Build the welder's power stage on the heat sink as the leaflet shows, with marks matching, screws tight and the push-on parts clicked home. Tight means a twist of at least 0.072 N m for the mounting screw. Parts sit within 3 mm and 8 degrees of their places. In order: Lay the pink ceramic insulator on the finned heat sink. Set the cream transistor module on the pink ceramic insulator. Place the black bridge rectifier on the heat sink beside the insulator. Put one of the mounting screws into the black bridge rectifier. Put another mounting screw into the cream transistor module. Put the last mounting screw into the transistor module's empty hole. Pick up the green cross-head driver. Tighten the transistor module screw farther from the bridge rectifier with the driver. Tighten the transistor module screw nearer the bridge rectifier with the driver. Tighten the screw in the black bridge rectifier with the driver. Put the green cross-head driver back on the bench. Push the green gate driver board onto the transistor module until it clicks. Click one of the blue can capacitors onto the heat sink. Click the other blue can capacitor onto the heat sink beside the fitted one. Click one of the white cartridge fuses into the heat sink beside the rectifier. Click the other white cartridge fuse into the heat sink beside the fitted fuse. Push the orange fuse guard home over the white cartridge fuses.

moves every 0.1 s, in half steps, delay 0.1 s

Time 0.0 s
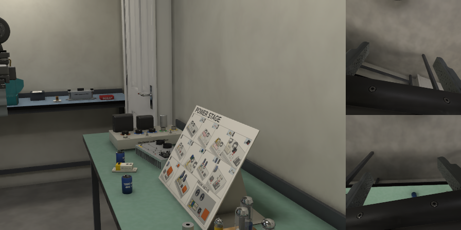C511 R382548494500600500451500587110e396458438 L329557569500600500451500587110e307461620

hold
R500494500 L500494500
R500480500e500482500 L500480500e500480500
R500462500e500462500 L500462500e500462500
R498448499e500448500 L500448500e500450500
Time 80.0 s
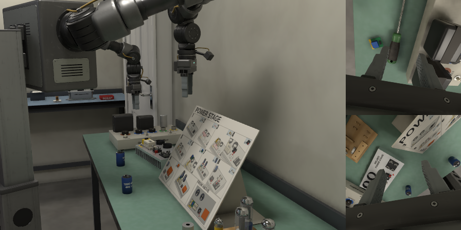C511 R513549575500600501474501404060e529458521 L450592728505599487532486406048e401497703

L485586492494502497500
L492570494
L496550496
L499526499500500500500
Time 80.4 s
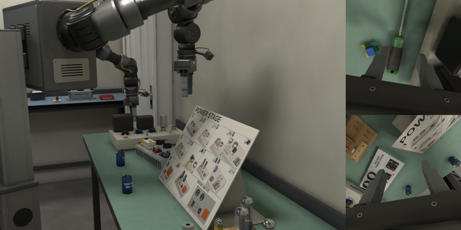C511 R513549576500600501474501404060e529458521 L448607727506598484531483407048e402507701

hold
hold
L500500500
hold
hold
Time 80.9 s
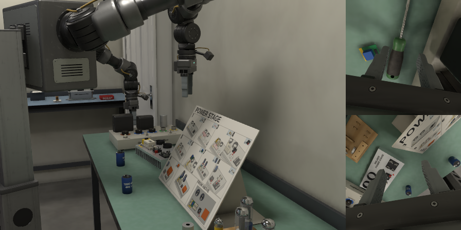C511 R513549576500600501474501404060e529458521 L447610727506598484531483407048e402508701

L500516500500500500490
L499534501
L497548500
L500546500
L500544500
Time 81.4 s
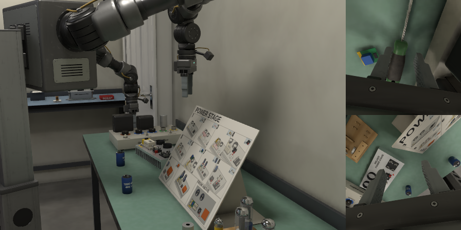C511 R513549576500600501474501404060e529458521 L447616727506598484531483407038e405515697

L500536500
L500522500
L500510500
hold
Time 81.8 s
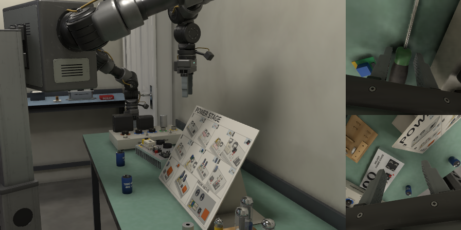C511 R513549576500600501474501404060e529458521 L447622727506598484531483407038e407520694

L500500500500502500462
R500500500
L500498500500500500500
hold
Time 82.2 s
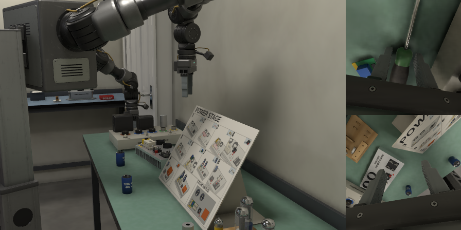C511 R513549576500600501474501404060e529458521 L447622727506598483530483406031e408520694

hold
L500500500
hold
hold
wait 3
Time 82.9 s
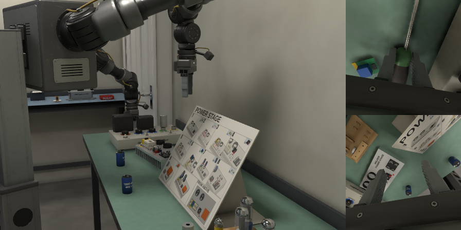C511 R513549576500600501474501404060e529458521 L447622727506598484531483406025e407520694

hold
R482506516506494503497 L500476500
R464514535512486508500 L500448500
R439524558526474514500 L500414500
R421530574539464522500 L497396497
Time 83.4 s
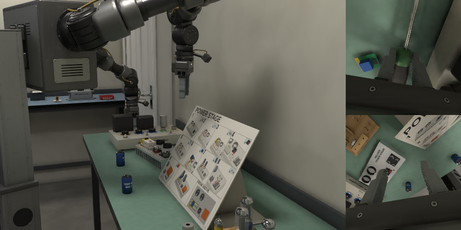C511 R509551580497600506479505402057e530459522 L448616727506599484531483406025e406516697

R408532583547454531500e522572486 L497380494
R404532584550448538500e520586487 L499376487
R404530584550446544500e519596494 L503378473
R405532580546450545500e514602512 L505388455
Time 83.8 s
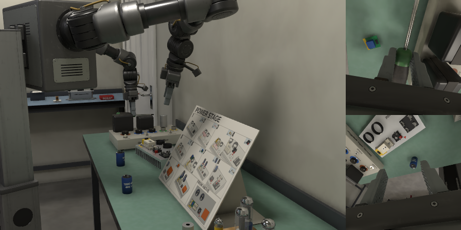C511 R491557595471591529505532405057e533471521 L447594726506599484531483406025e398498704

R413532574538456539500 L505406431
R422534563528466531500 L505426410499498501500
R438534545517480519500 L505452393498492504500
R458530528 L507474383500482508500
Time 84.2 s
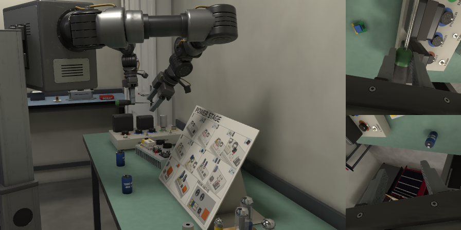C511 R475563609442574535519554418057e535489526 L449577712506599484532483407025e390485707

R480520513 L508496377500462518500
L506508376500442527500
L505516377495428534500e568514471
L504518383493420536500e571512465
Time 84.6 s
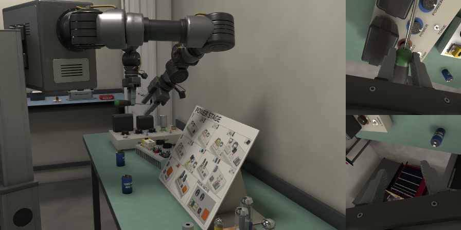C511 R471567611440572536519556420057e535494531 L450577686496599484563491423025e397485705

L503518387488416538500e561524469
L503516390483414535500e544530477
L504514394477416531500e522534491
L507514394473416530500e503548497
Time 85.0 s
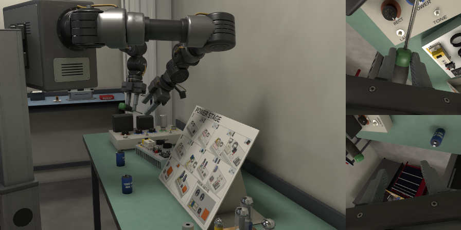C511 R472566611440572536519556420057e535494531 L451580665486594469595504469025e406489700

L508516393469416525500
L515508392466416522500
L516512389464414517500
L517512385463416512500
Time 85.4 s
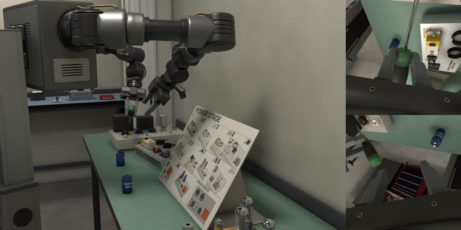C511 R472567611440572536519556420057e535494531 L453582646493585447597517515025e403500701

L519514383464422505500
L520512388467432500500
L516510407475448499500
L512506433483464499500
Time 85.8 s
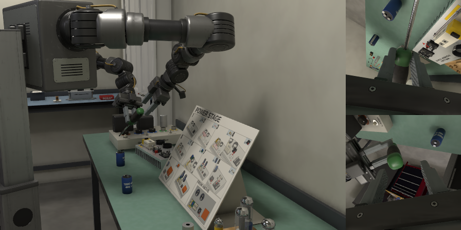C511 R471567611440572536519556420057e535494531 L457585623522570432578529556025e390524702

L507502464
L504500486497492497500
hold
hold
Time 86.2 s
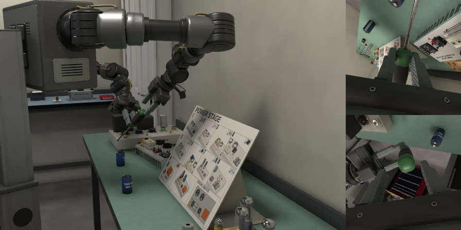C511 R472567611440572536519556420057e535494531 L458586618529567432573531561025e388528700

hold
R491512502500498500500
R484528506
R473540511501498501500
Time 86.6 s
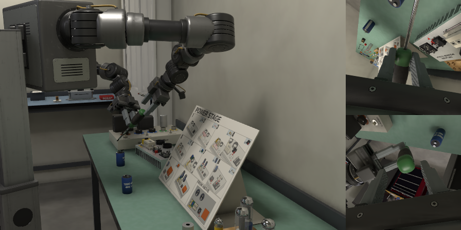C511 R470569612440572536520556420057e534496533 L458586618529567432573530561025e388529700

R468544518
R464544519
R462544521
R468536518e488526538
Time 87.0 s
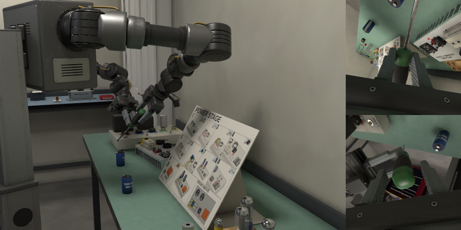C511 R463578615439571536520557420057e533504539 L458586618529567432573530561025e388528701

R475530514
R485516508
hold
hold
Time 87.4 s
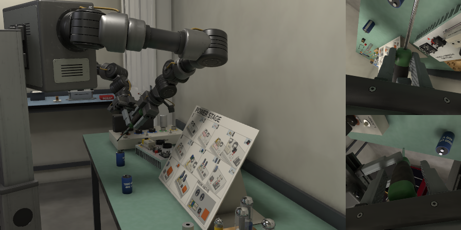C511 R460582617439571536519557420057e531506543 L458586618529567432573531561025e388529701

R500500500500500500460
R500500500500500500460
R500500500500500500460
R500500500500500500460
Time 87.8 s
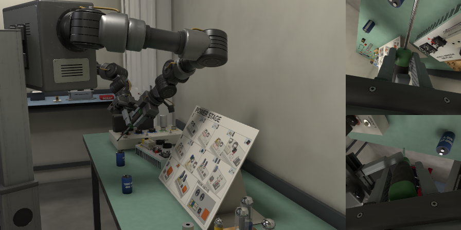C511 R460582617439571536519557420029e531506543 L458586618529567432573530561025e388529701

hold
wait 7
L500500500500500500529
hold
hold
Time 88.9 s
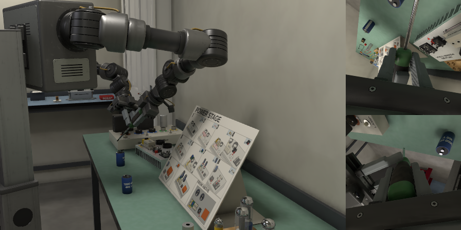C511 R460582617439571536519557420029e531506543 L458586618529567432573530561035e388529701

hold
hold
hold
L495494507
L491482519
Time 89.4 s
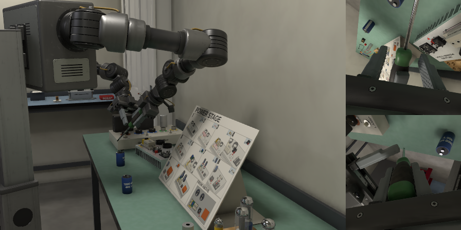C511 R460582617439571536519557420029e531506543 L458586618529567432573531561054e387528701

L486468532
L484460542
L481450547504504502506
L476442554511512503500
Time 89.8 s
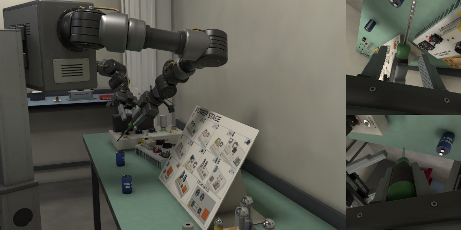C511 R460582617439571536519557420029e531506543 L455580624529567432573530561054e382522705

R501492499499488496500 L473438554518518505500
R500480497496468493500 L474442548522522507500
R500470500495440486500 L467450556529528509500
R500466506494412478500 L455456576539536508500e524398508
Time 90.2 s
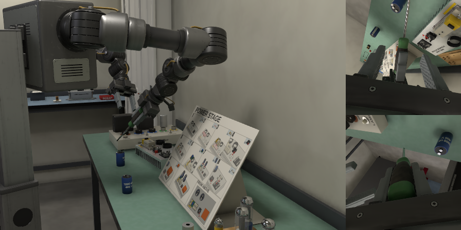C511 R460580617438573530527556422029e531503546 L451569633521575437578526557060e383511708

R506468513494394473500 L446458595546542507500e519386507
R509472519499384469500 L444460605552546504500e516366499
R513476520506380468500e360380664 L442460609555548501500e508354490
R516480523513378469500e350396638 L444456608555546499500e497352484
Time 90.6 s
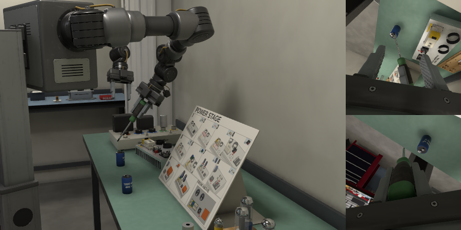C511 R462574620448584484582544464029e511478581 L441560652502592461591514539060e386484709

R520482525518378473500e366432605 L447454605551542497500e480366481
R520486531522378477500e396470573 L452456600544538495500e467386481
R519488536528378483500e428488546 L460462587536530495500e460414485
R518488541529378490500e458492525 L470472568523520495500e461448492
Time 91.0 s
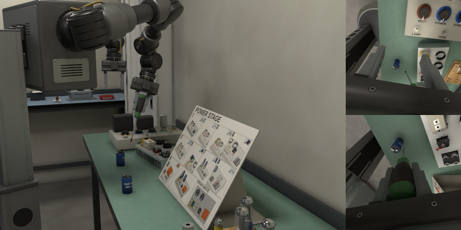C511 R465571624480593468590530531029e493470594 L431553670499599489598503518060e382465706

R516490545530378497500e475480509 L481482542513512499500
R513490550530378503500e499484496 L491492519
R510494553529382509500e512488489 L498498504503502500500
R507502553526386514500e519490485
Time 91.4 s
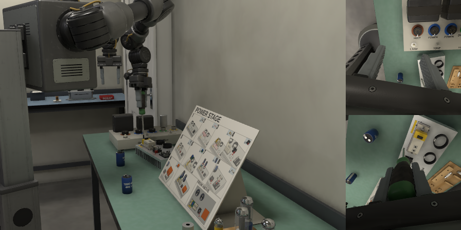C511 R468569634506599485529513595029e488467597 L427549679500600500600500508060e376458705

R505512544519404515500
R501524528512430513500
R499524514508460509500
R498516504504482504500
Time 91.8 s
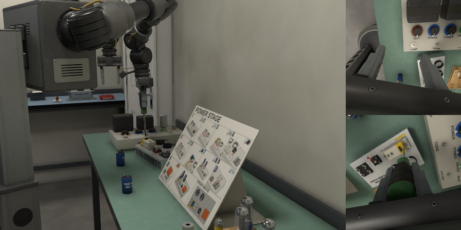C511 R468572642501600499472501596029e490467595 L427549679500600500600500508060e376458705

hold
hold
hold
R500506497
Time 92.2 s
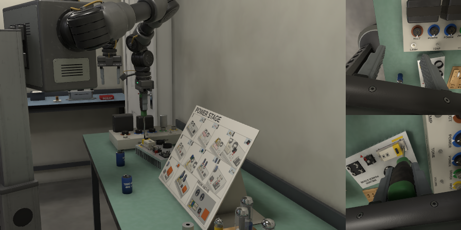C511 R468573642500600501467500594029e491468595 L427549679500600500600500508060e376458705

R500514497
R501518499
R501518499500508500500
R499512499500550500500
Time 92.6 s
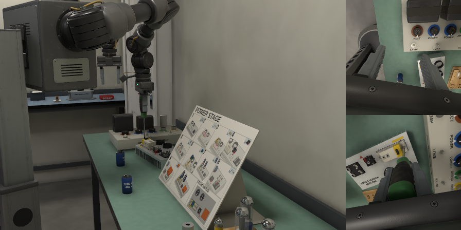C511 R468576642500600500468500595029e491470596 L427549679500600500600500508060e376458705

R497508500500596500500
R499506501500626500500
R499506501501626501500
R500506500501586501500
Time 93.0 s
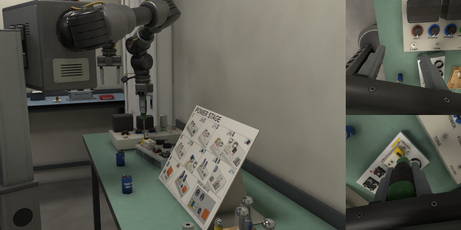C511 R468576642501600500528500596029e494476595 L427549679500600500600500508060e376458705

R500506500501540501500
hold
R500506500
hold
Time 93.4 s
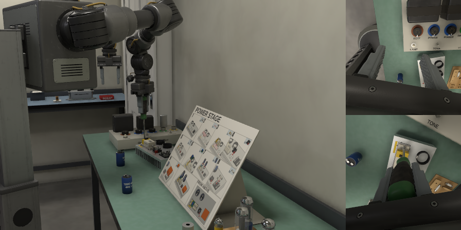C511 R468576642501600500553499585029e495477595 L427549679500600500600500508060e376458705

R501506501499524501500
R501506501501568501500
R501506501501606501500
R501506501501622501500
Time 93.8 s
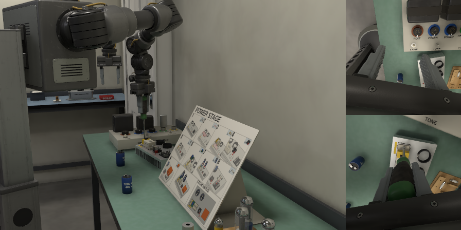C511 R468576642501600500574499567029e496480595 L427549679500600500600500508060e376458705

R501506501501624501500
R501506501501624501500e506518497
R501506501500624500500e504508499
R501506501500624500500e499498501
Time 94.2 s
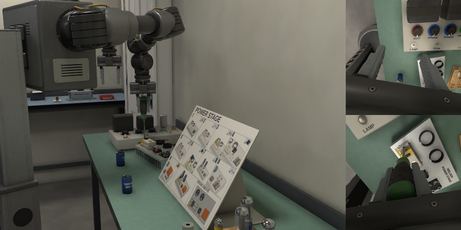C511 R468576642500600500600500492029e497484594 L427549679500600500600500508060e376458705

R501506501500626500500e499506501 L500500500
R503506500500626500500e500500500
R503506500501624501500
R503506500501626501500e501500499
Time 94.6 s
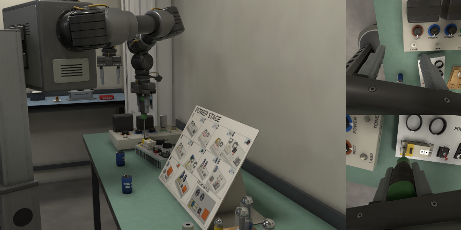C511 R468576642500600500562500422029e497484594 L427549679500600500600500508060e376458705

R503506500500626500500e500498500
R503506500500626500500e500498500
R501506499500626500500e499506501
R501506499500626500500e500502500
